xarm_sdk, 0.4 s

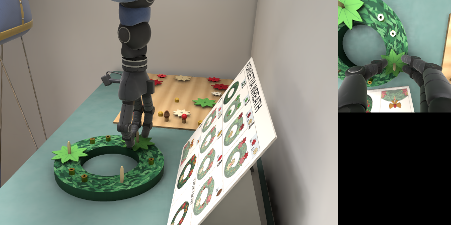R 644 -349 51, 0 0 -100, 23 97 0, 36, tips 0 -30 176, 15 26 177, -15 32 178. Base. Camera 798 -1172 476, -7 92 -40, 99 10 3
arm.set_servo_cartesian([644.1, -349.1, 51.0, -179.9, 0.1, 166.8])
arm.set_gripper_position(202)
arm.move_thumb(0.0, -29.7, 176.4)
arm.move_index(15.2, 26.1, 177.0)
arm.move_middle(-15.2, 31.8, 178.4)
base.move(0.0, 0.0, 0.0)

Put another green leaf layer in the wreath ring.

arm.set_servo_cartesian([643.3, -349.2, 51.4, -179.9, 0.1, 166.8])
arm.set_gripper_position(351)
arm.move_thumb(0.0, -44.5, 176.6)
arm.move_index(15.2, 42.4, 178.0)
arm.move_middle(-15.2, 43.0, 178.3)
